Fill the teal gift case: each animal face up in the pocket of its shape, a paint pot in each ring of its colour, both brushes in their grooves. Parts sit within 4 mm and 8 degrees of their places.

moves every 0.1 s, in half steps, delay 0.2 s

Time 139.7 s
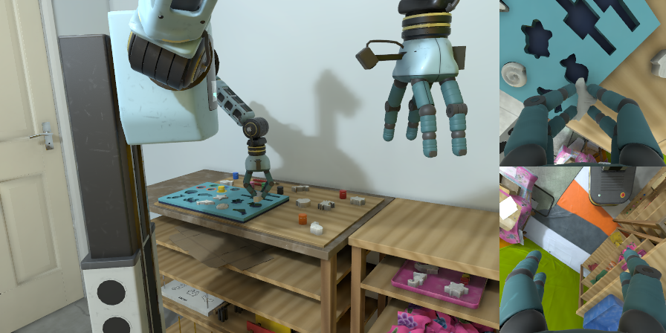C512 R559521383500600500496500600112t519434631i519566631m481566631r481434631e499455338 L500592558500600500598500518013t519514630i519485631m481485630r481514630e452482578

L446512473499434502500
L462524481500454500500
L479532488500472500500
L492530493
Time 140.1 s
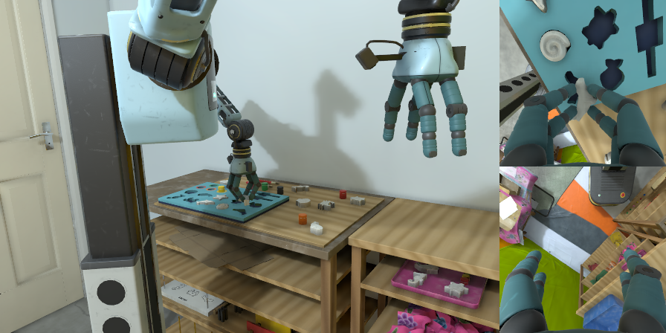C512 R558521383500600500496500600112t519434631i519566631m481566631r481434631e499455339 L489593554500600500580500560013t519514630i519485631m481485630r481514630e448481577

L499522496499496502500t500492497i500514494m500513495r500487495
Lt500495498i500511496m500510496r500491496
hold
L501504496
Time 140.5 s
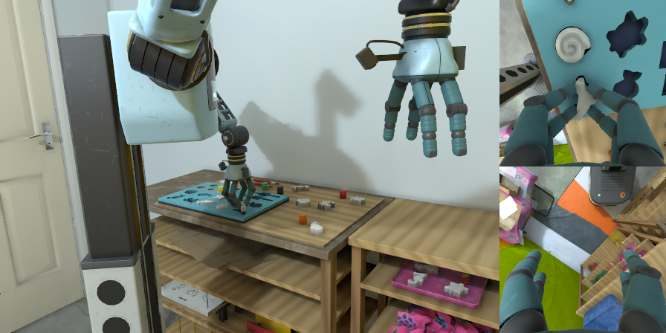C512 R559521383500600500496500600112t519434631i519566631m481566631r481434631e499455339 L487598553500600500575500566013t519514630i519485631m481485630r481515630e450483578

Li500510496
hold
hold
hold
